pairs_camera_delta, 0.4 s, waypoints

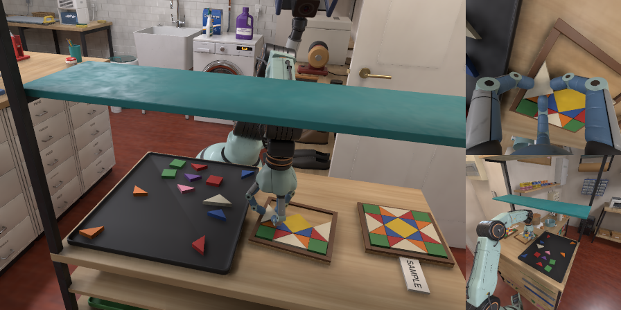R 96 150 849, -4 87 49, 94 20 -27, 28, tips 0 -24 133, 18 10 132, -18 10 132. Base. Camera 547, 4 -88 -47

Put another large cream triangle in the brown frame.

position x=-1 y=+1 z=-1 rotation rx=-0.6 ry=-0.1 rz=-0.1 grip=-15 thumb thumb_x=+0 thumb_y=+2 thumb_z=+0 index index_x=-2 index_y=-2 index_z=-1 middle middle_x=+1 middle_y=-2 middle_z=-1 | base forward=+1 left=+1 turn_left=-0.1
